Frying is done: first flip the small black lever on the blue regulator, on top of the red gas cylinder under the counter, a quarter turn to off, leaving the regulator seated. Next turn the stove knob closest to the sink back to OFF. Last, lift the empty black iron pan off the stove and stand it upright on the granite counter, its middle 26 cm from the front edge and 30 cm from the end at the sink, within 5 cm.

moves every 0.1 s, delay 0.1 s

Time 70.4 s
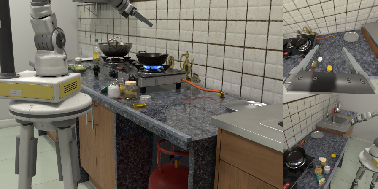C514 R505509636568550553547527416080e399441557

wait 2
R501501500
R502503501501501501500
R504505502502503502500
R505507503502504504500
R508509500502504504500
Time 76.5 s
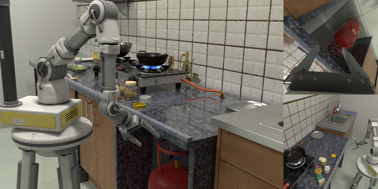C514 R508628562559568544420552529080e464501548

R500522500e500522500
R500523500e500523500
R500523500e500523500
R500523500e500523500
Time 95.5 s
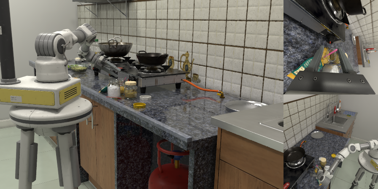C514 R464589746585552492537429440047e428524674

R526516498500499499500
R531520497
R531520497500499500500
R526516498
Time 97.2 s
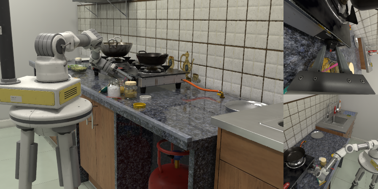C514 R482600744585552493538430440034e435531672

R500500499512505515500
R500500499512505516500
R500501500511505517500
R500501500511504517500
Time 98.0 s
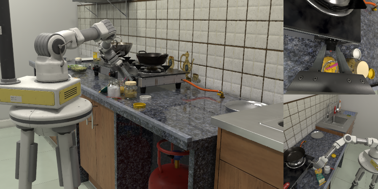C514 R481601744557582507551472418034e454519661

R499501500511501517500
R499501500511500517500
R499501500511500517500
R499501500512500516500
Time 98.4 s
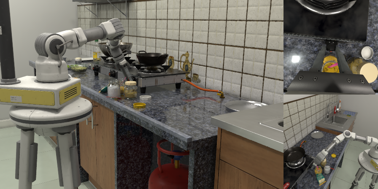C514 R481601745539590518553494415034e465517652

R499501501514500514500
R499501501516500512500
R499501501516500511500
R499501501516500511500
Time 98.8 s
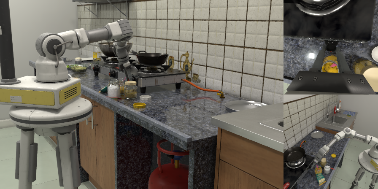C514 R481600745520590539551524418034e476518641

R499501501517500511500e522515469
R499501502517499511500
R499501502516499511500
R499501502516499511500
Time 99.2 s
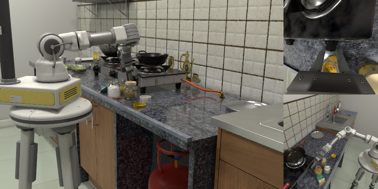C514 R481600745508580560546550427034e485522628

R498501502516499511500
R498501502516500510500
R499500502510500507500
R499500501505499503500
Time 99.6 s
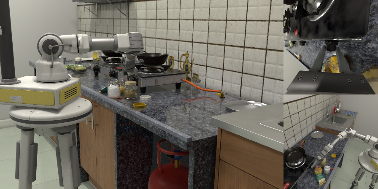C514 R480600746498566575537570439034e490531618

hold
hold
R499500501501499500510
R500499499500499499500
R500493491
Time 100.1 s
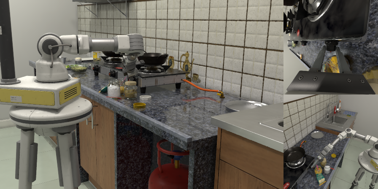C514 R480600746497565576537571440037e490533616

R502484483
R503470479500498496500e506478477
R504460481499495492500e504471478
R505453490499492488500e499462488
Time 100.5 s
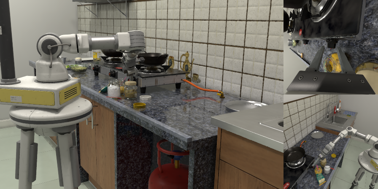C514 R481594740497565576539570441044e492528611

R507452501499490485500e495463499
R507452508499488483500e493468504
R507452508499488482500e493473504
R507451508499488483500
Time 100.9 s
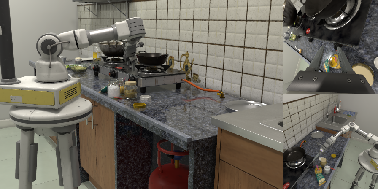C514 R483575739501567575560560446044e490513608

R507451509499489483500
R508451509499489482500
R507452508499488482500
R508455508499488483500
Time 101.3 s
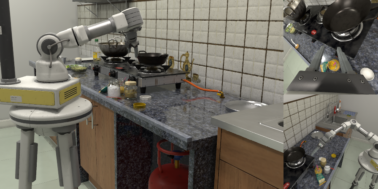C514 R486555742505567574580542457044e487503610

R507461508499488483500
R506469509498488483500
R505476509498487483500
R504486509497487484500
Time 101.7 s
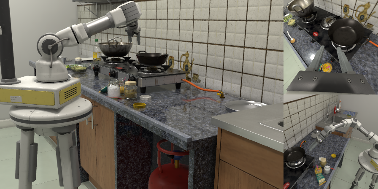C514 R489540745508567574592523469044e484498613

R503493509496487484500
R502503509495487484500
R502511509495487484497
R502517509494487485500
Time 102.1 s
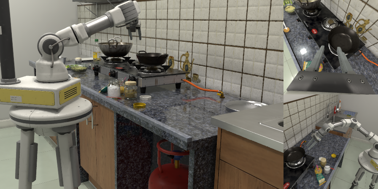C514 R490536749510569572599497489044e482498618

R501520510494486485500e498513516
R502522510494486485500
R502523509494487486500
R501522509493487486500
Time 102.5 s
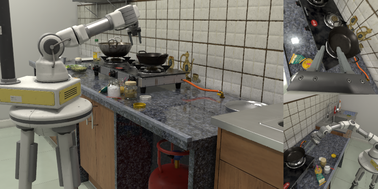C514 R491543753512572568597476509041e481502624

R501520508494487486500
R500517507495490488500
R501511505497493492500
R500506503498496495500
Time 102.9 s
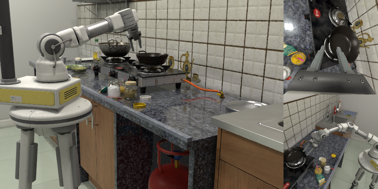C514 R492551756514575564588460527041e479505630

R501503501499498498500
hold
hold
hold
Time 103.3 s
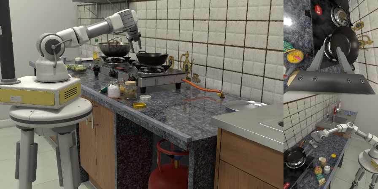C514 R492553757515576563585457532041e479506631

R501507506
R502515513500500500496
R503523520
R505526522500500500491
R505528523
